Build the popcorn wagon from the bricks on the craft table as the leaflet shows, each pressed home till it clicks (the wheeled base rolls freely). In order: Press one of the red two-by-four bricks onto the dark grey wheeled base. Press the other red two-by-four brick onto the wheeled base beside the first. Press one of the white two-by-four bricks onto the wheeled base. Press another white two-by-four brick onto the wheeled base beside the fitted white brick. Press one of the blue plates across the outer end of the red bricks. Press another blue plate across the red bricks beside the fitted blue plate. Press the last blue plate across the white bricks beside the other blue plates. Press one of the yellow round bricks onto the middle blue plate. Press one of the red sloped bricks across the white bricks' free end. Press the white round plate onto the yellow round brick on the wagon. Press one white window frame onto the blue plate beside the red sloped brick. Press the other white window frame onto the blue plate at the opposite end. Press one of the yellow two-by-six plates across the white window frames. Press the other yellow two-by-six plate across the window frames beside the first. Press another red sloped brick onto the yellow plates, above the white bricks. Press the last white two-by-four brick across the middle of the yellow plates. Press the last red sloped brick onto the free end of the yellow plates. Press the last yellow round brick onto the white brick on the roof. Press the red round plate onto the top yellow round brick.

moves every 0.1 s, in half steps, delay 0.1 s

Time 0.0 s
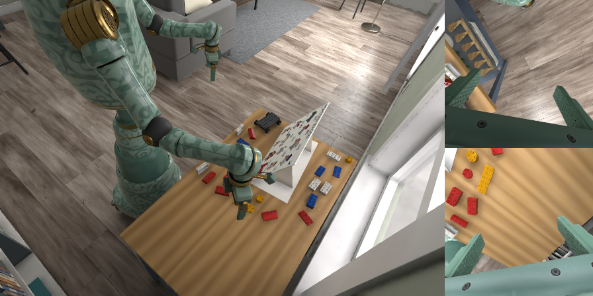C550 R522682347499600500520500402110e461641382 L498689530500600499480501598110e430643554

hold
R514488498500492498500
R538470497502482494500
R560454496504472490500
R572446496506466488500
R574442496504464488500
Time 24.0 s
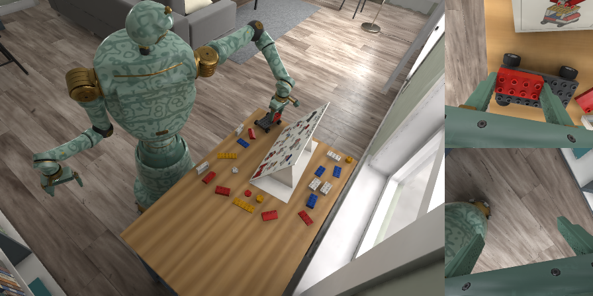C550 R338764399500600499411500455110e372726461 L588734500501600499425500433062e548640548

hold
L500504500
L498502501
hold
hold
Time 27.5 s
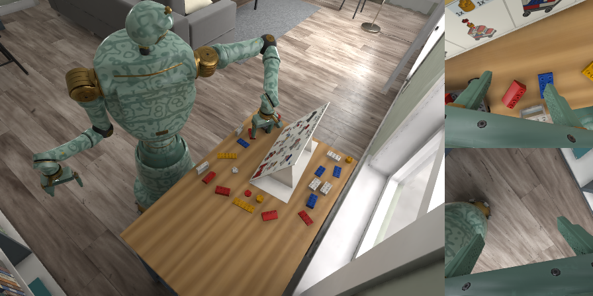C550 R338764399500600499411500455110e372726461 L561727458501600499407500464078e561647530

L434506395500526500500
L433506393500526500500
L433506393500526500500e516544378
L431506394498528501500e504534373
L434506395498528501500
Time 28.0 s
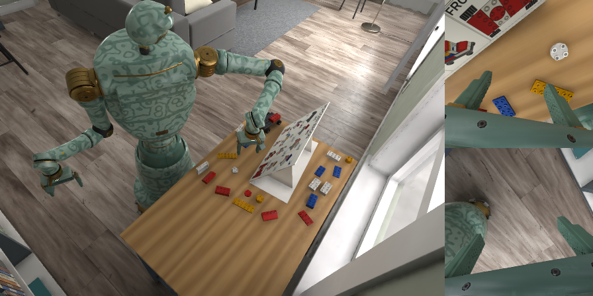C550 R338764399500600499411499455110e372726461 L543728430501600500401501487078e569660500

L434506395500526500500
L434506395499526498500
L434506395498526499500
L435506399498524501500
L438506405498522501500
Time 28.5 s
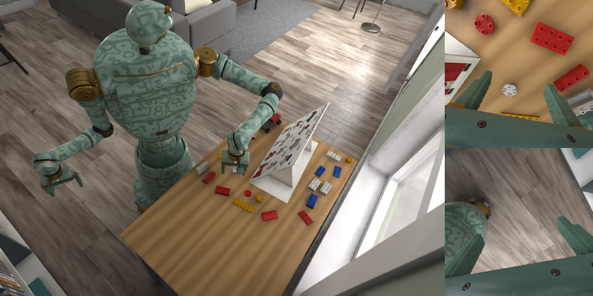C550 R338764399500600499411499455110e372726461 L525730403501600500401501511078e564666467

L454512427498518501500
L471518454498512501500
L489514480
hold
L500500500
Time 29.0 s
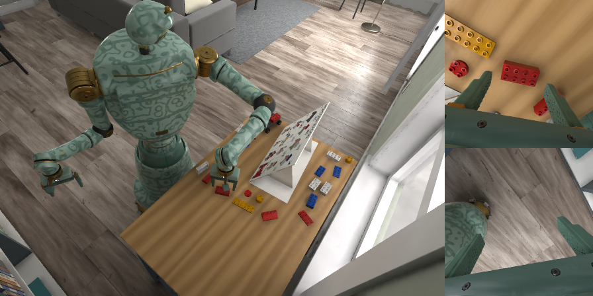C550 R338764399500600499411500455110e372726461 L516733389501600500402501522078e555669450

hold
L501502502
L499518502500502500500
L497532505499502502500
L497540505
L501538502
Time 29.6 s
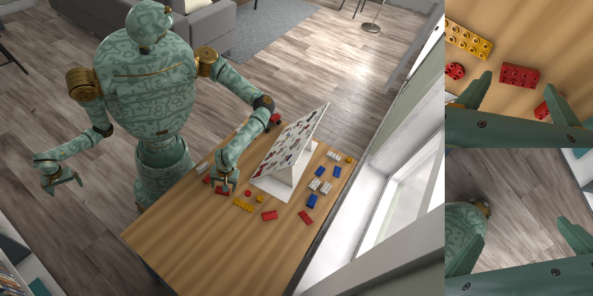C550 R338764399500600499411500455110e372726461 L515736389500600499403500523078e554671451

L500528500
L500518500500500500460
L501506502500500500460
L501502502500500500460
L500500500499500498490
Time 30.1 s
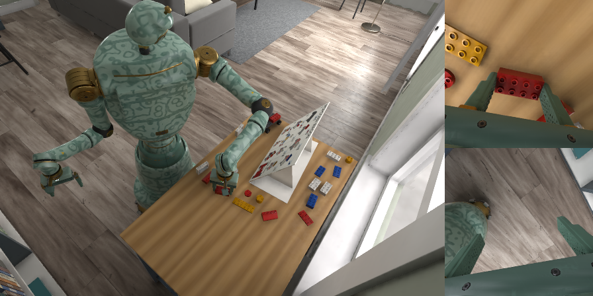C550 R338764399500600499411500455110e372726461 L515743390499600499403500523062e553674451

L502496499499500498490
L503476505500500500490
L508458516500496500500
L527458549500488500500
L546472583501480502500
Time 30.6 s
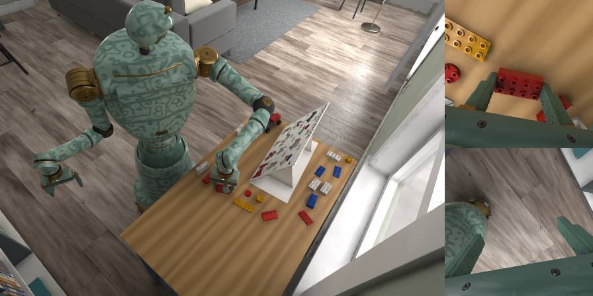C550 R338764399500600499411500455110e372726461 L516739391500600498402500522062e555672453

L558482605501476502500
L560486612502474501500
L561486614502474501500
L562486612502474501500
L562486612502474499500
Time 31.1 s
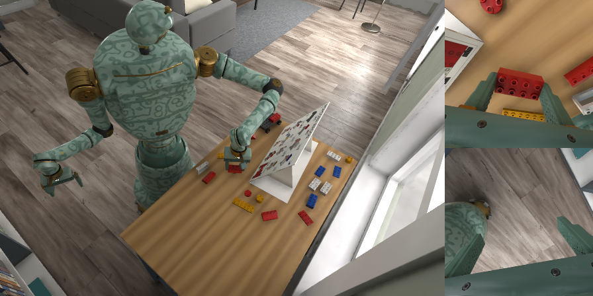C550 R338764399500600499411500455110e372726461 L531733416499600498400499501062e567667479

L562486612502474499500
L562486612502474501500
L562486612502474501500
L562484610500474500500
L562484610500474500500
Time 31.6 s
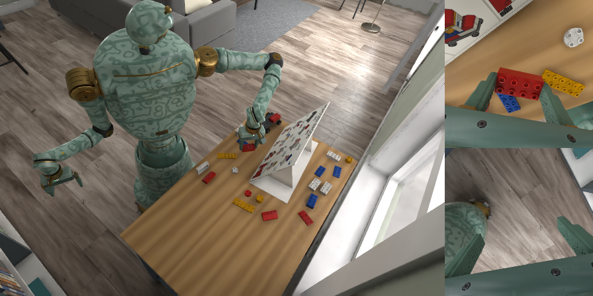C550 R338764399500600499411500455110e372726461 L546730442500600498402499480062e568656513

L562484610500474500500
L562486610502474501500e445446597
L561486608502474501500e441456584
L561486608500474500500e437460576
L560486611500474500500e439464561
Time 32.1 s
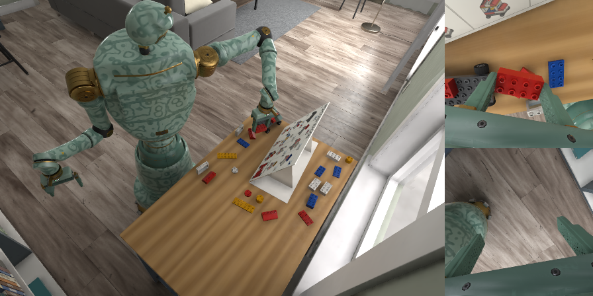C550 R338764399500600499411500455110e372726461 L564726473499600498410498456062e555641539

L562486610502474499500e443470552
L558488605502476499500e452478539
R500500500 L554494596502478499500e462486530
L539512570500484500500
L523528541500490500500
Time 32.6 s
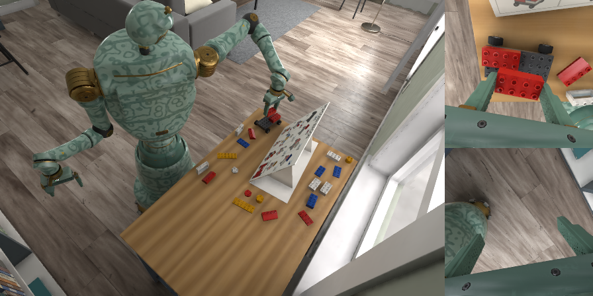C550 R338764399500600499411500455110e372726461 L580723501500600498422499438062e541634552

L510526516502496499500
L503516503
hold
hold
hold
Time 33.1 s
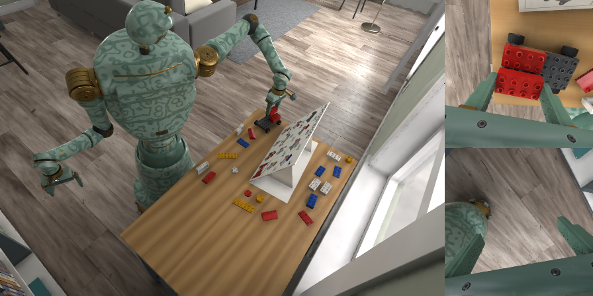C550 R338764399500600499411500455110e372726461 L583728506499600499425499434062e541635552

L497506503499498498500
L495516503499498496500
L497520503
L500522500
L502518499
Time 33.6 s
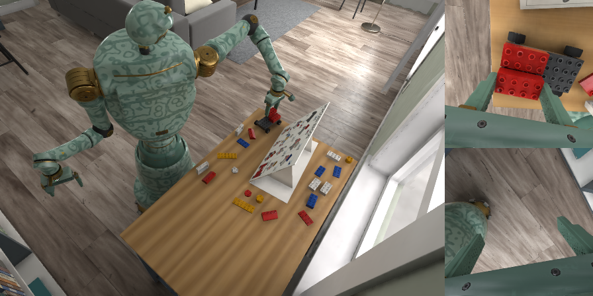C550 R338764399500600499411500455110e372726461 L582732507501600498425500433062e541636553

L501514498
L499508498
L500504500
L502502499
hold
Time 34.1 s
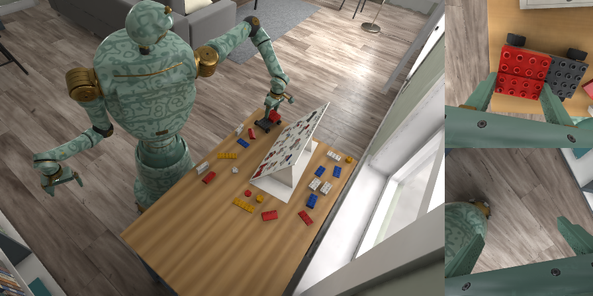C550 R338764399500600499411500455110e372726461 L583735506501600498425500433062e543637551

L500500500
L498502501
hold
L500506500
L501512502
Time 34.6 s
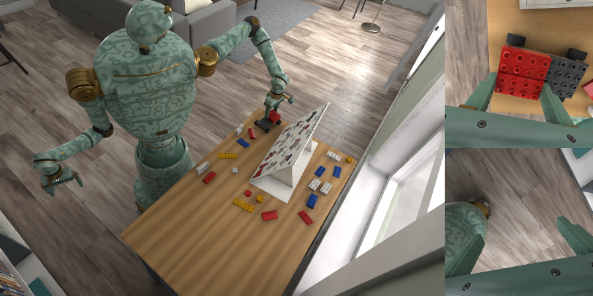C550 R338764399500600499411500455110e372726461 L583735506501600498425500433062e543637551

L500518500
L500520500
L501520502
hold
hold
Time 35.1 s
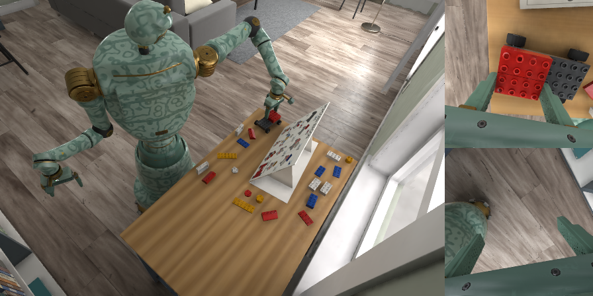C550 R338764399500600499411500455110e372726461 L583736506502600498425500433062e544637551

hold
hold
L498520501
hold
hold
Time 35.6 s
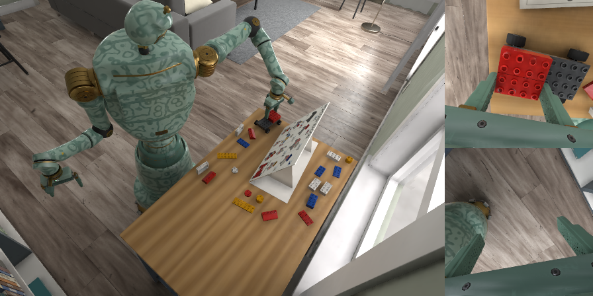C550 R338764399500600499411500455110e372726461 L583736506502600498425500433062e544637551

hold
L501512502
L501508502
L501504502
L500500500500500500510
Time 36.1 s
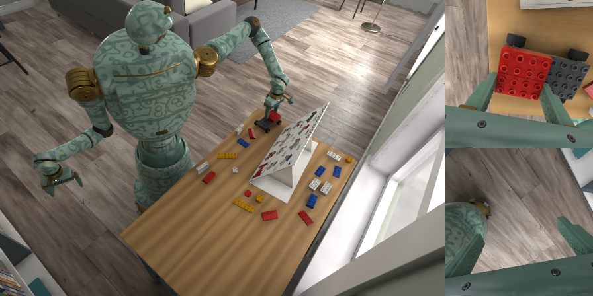C550 R338764399500600499411500455110e372726461 L583736506502600498425500433062e543637551

hold
hold
hold
L498496501
L498476501e488496509
L495454497e481488513
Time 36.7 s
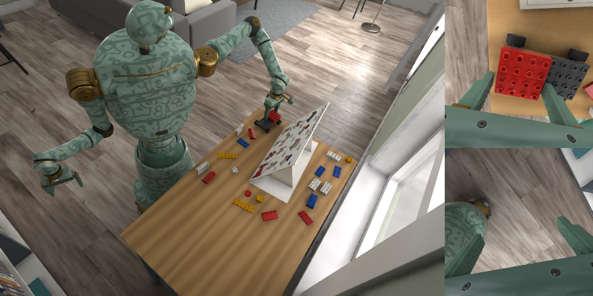C550 R338764399500600499411500455110e372726461 L583735506502600498425500433072e543637551

L476442477500502500500e480480511
L452444457501506502465e485478506
L434458439501508502500e498486499
L427476434500508500500e508496492
L436488444500508500500e513502488
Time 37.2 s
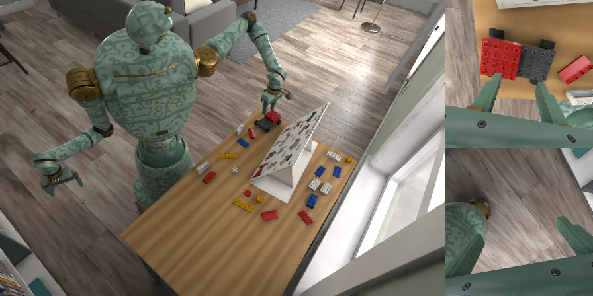C550 R338764399500600499411500455110e372726461 L574723498501600498423500436038e539633553

L452492459
L476496477
hold
L498500501
hold
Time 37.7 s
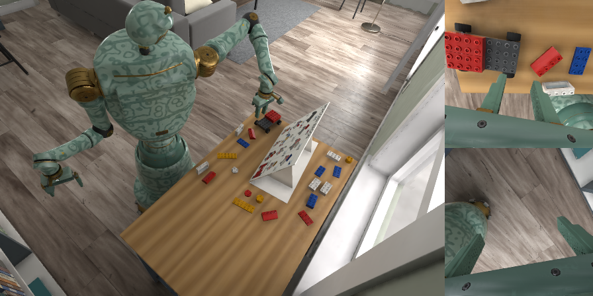C550 R338764399500600499411500455110e372726461 L564721489501600499421500438037e542633552

hold
B499501499
L500500500 B498503498
B496505497
B493507496
B491510495
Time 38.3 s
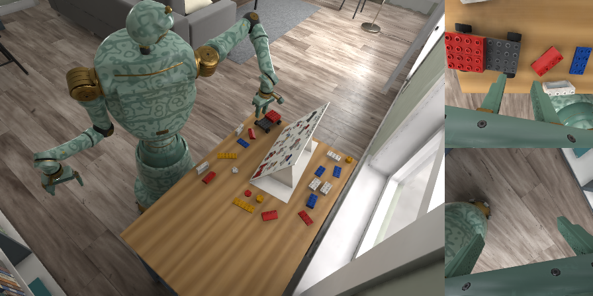C550 R338764401500600499410500455110e372726462 L564721490501600498421500439037e543633552

B490512494
B489514493
B487516492
B484518490
B483520489
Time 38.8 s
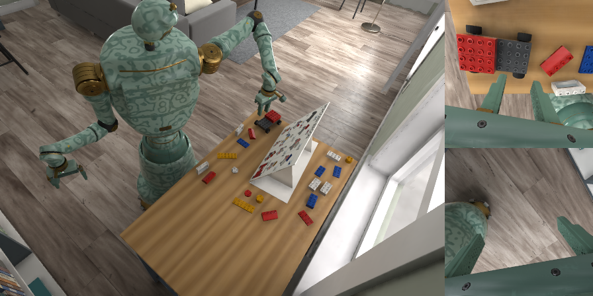C550 R340764410500600499409500458110e376726471 L568721494501600498419500441037e548633557

B481522489
B480524488
B478526486
B477528485
B476529485
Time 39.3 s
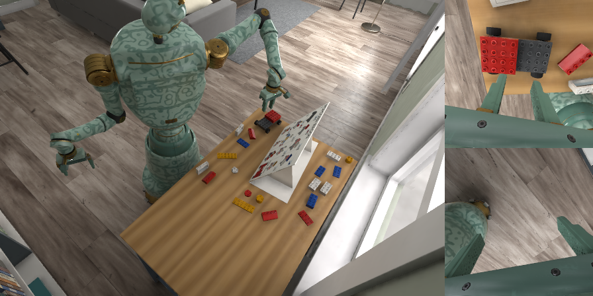C550 R344764428500600499408500462110e382726488 L575721502501600498417500444037e557633566

B474530484
B473532483
B472534482
B471535482
B470536482
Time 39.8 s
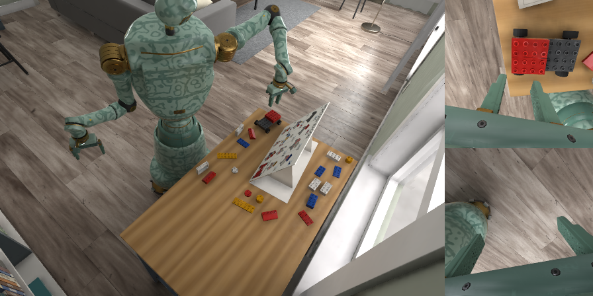C550 R349764449500600499406500466110e391726509 L584721511501600498414500449037e571633577

B469537481
B468538480
B468539480
B467540479
B467540479
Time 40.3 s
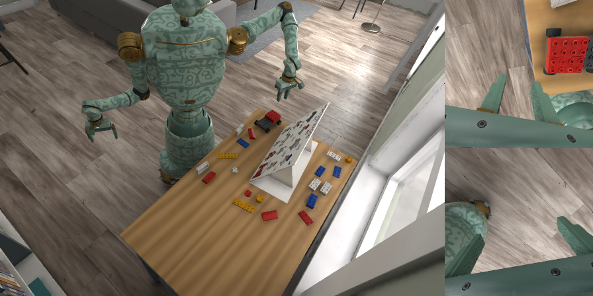C550 R359764480500600499403500474110e404726534 L598721524501600498410500456037e589633589

B466540479
B466541479
B466541479
B466541479
B465541478
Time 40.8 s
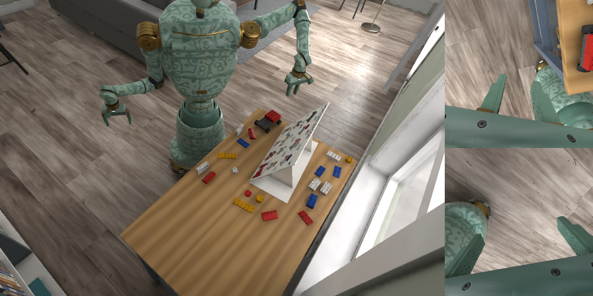C550 R371764510500600499402500481110e421726560 L613721535501600498407500463037e609633601

B466541478
B466541479
B466541479
B467540479
B468539480
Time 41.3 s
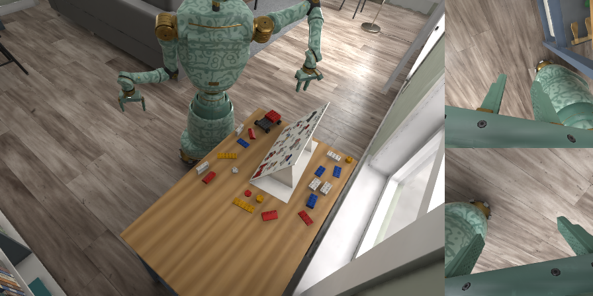C550 R386764539500600499401500489110e439726585 L629721545500600498405500470037e630633611

B468538480
B468538480
B469537481
B471535482
B472534482
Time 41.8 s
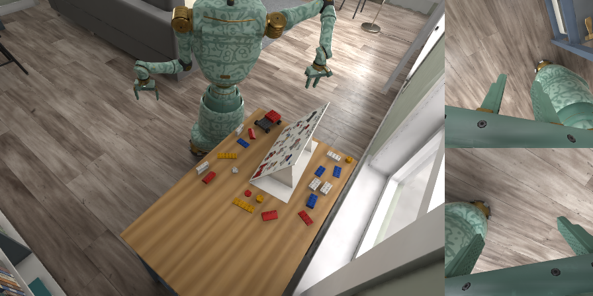C550 R400764563500600499400500496110e458726607 L643721553500600498403500476037e650633619

B473533483
B473532484
B474530484
B476528485
B478526486
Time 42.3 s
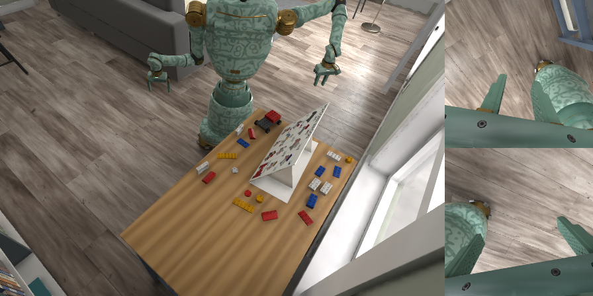C550 R415764584500600499400500502110e475726625 L657721559500600498402500482037e668633625

B479525487
B481523488
B482521489
B484519490
B485517491
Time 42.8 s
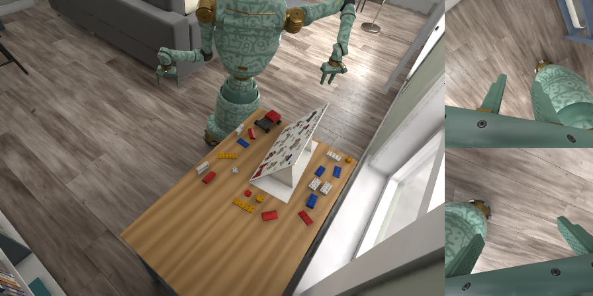C550 R427764600499600499400499507110e489726637 L667721563500600498401500487037e681633628

B487516492
B489513493
B491511494
B493508496
B495506497
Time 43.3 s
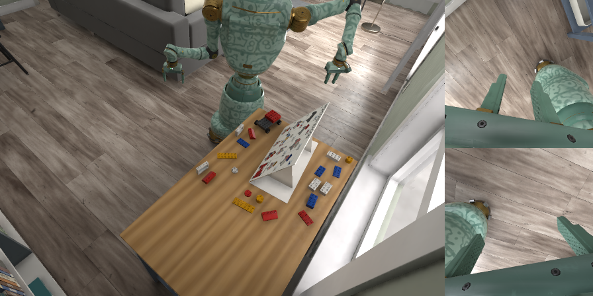C550 R436764610499600500400499510110e497726644 L674721566500600498400500490037e689633630

B496504498
hold
B501505495
B504513486
B507523475
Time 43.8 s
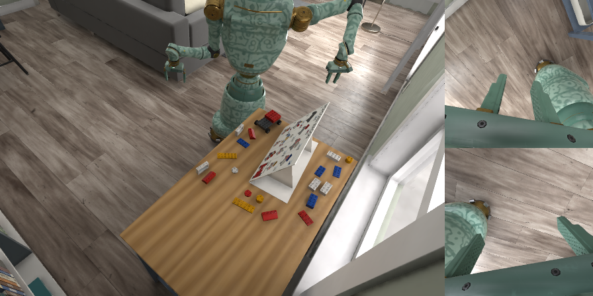C550 R438764613500600499401500511110e500726646 L676721566500600498400500491037e692633630

B510532464
B513541454
B516549446
B519556439
B521559434
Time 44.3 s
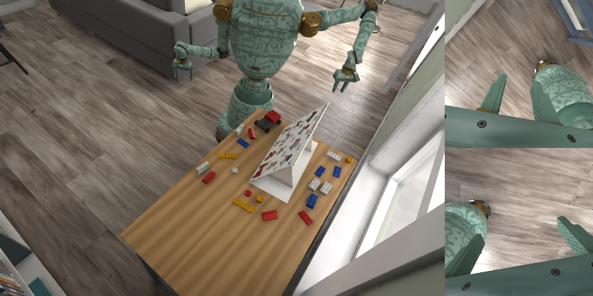C550 R452764621500600499403500525110e518726646 L681721542500600498400500505037e705633603

B521561431
B522563430
B521562432
B520558436
B518553441
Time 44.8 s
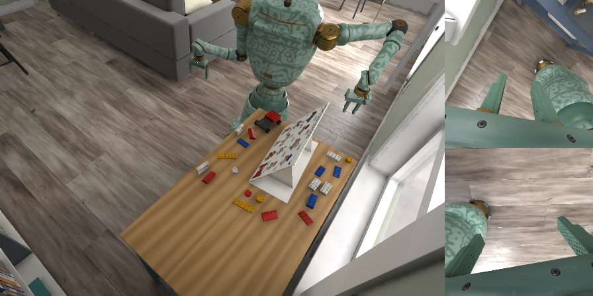C550 R479764631499600500412499547110e549726639 L682721498499600498404500529037e720633552

B515546449
B512539457
B509529468
B506519480
B503508491
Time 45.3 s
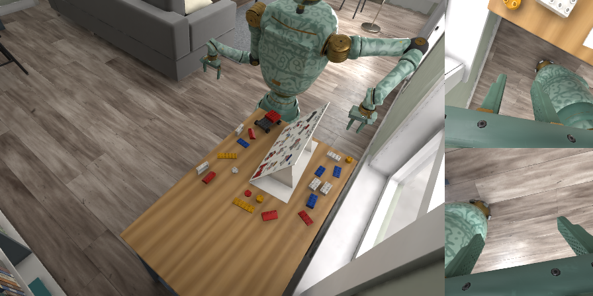C550 R499764633499600500421499562110e569726629 L676721467499600499411500545037e723633514

hold
hold
hold
hold
hold
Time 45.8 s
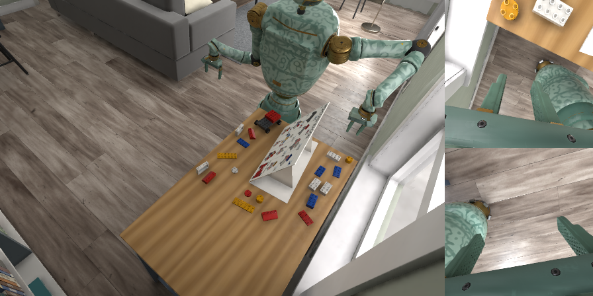C550 R501764634499600500422500563110e571726628 L675721465499600498412500547037e723633510

hold
L486502477500502500500
L470508450500506500500
L453514419500508500500
L442514399500510498500
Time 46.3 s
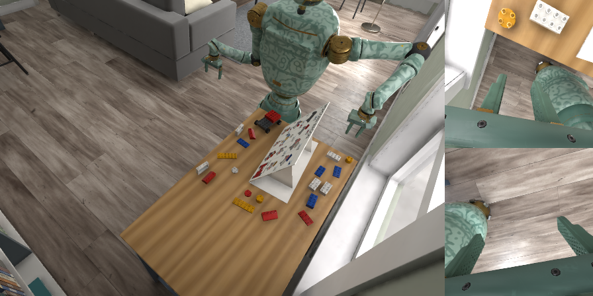C550 R501764634499600500422500563110e571726628 L672722460499600498413500548037e722635505

L431514389498512498500
L428516384498512500500
L428516384498512500500
L430516385498512500500
L430516385498512500500
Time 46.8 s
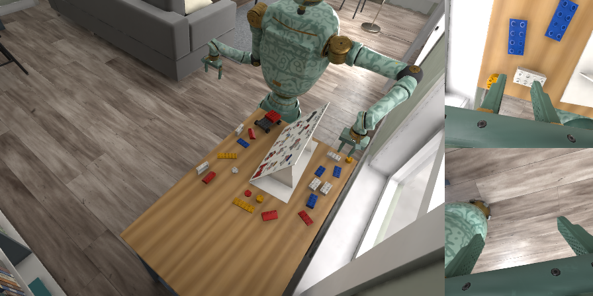C550 R500764634499600500422500563110e571726628 L657725435499600499417500556037e707649479

L430516385498510500500e399550426
L430514385496510499500
L433512389496512499500
L451518417496510499500
L469520446496506499500
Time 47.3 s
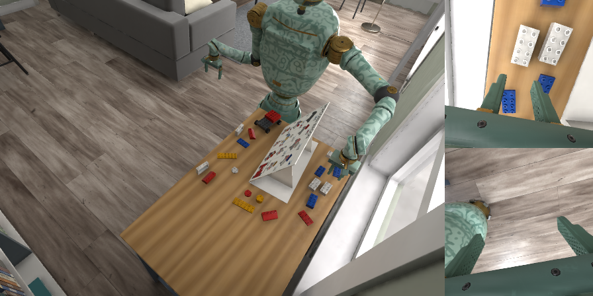C550 R500764634499600500422500563110e571726628 L637730403499600500424499564037e680661461

L486512473
L496504489
hold
hold
L501516504
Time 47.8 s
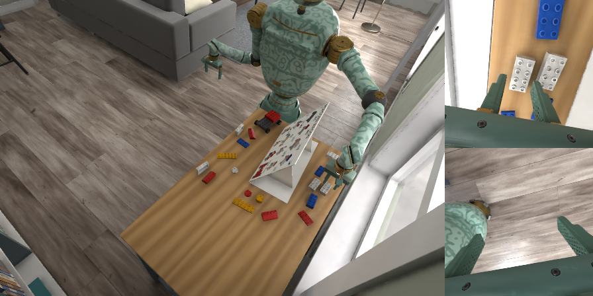C550 R500764634499600500422500563110e571726628 L632733396499600499425500566037e670664458

L499534508500502500500
L497544506
L497540504
L500528502500500502500
L502516500500500502463
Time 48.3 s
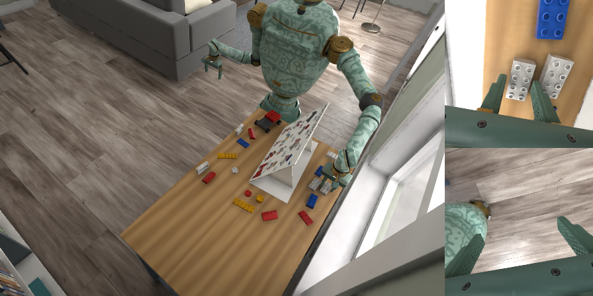C550 R500764634499600500422500563110e571726628 L632740397499600499426500567037e669668458

hold
hold
hold
L500498500
L500476502
L500444502
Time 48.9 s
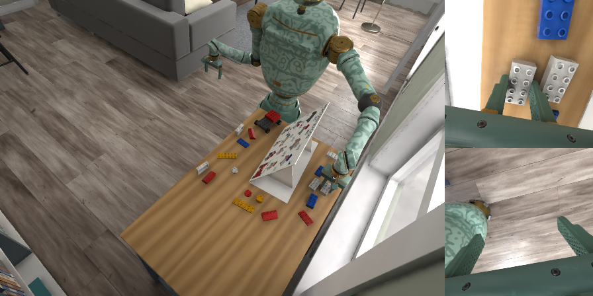C550 R500764634499600500422500563110e571726628 L632743397498600499426500567030e668668458

L500408500
L500384500
L500370500
L498366502
L498366502
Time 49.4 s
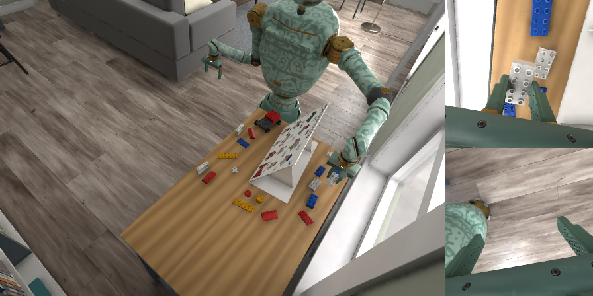C550 R500764634499600500422500563110e571726628 L632719397498600498426500567030e674658458

L497366506
L490370521
L481376541
L471386562
L463396575502502498500
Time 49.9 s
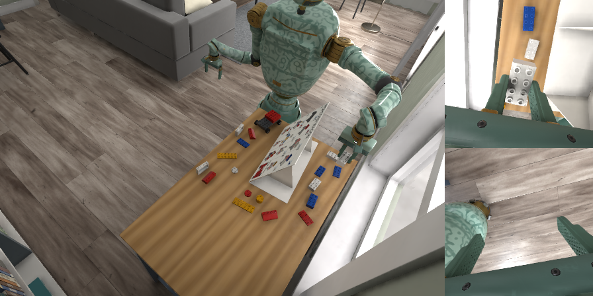C550 R500764634499600500422500563110e571726628 L630685402498600498426500567030e676645458

L460402580
Re500500500 L462408579502504500500e500446510
L471424564e500450510
L480446547e497460508
L488472524e497474506
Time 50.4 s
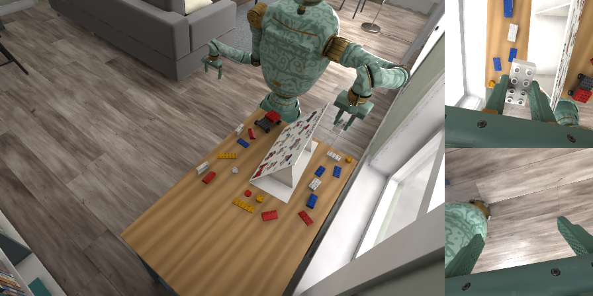C550 R500764634499600500422500563110e571726628 L621661420498600498428500569030e677634461

Le496486501
L500498502
hold
hold
hold
